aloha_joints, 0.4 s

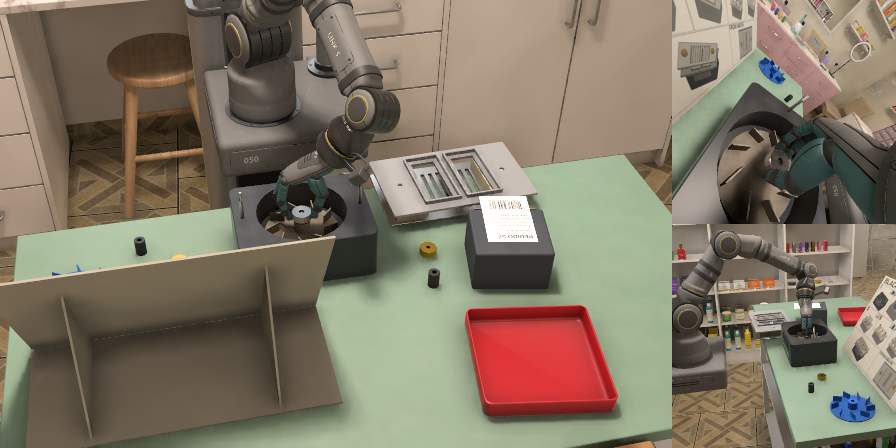R joints -19 31 -8 89 -27 83 131, 473 1 863, 0 0 -100, -34 -94 0, 24, tips 11 22 104, 20 58 105, 4 58 105. Torso joints 443. Base. Camera 1562 -183 1748, -75 16 -64, 22 98 0
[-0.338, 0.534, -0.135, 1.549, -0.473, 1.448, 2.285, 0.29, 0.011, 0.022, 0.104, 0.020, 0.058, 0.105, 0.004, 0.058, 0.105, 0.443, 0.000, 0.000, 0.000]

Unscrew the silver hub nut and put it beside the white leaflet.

[-0.345, 0.321, -0.098, 1.866, -0.710, 1.087, 1.958, 0.11, 0.011, 0.047, 0.094, 0.018, 0.046, 0.101, 0.005, 0.046, 0.100, 0.443, 0.000, 0.000, 0.000]
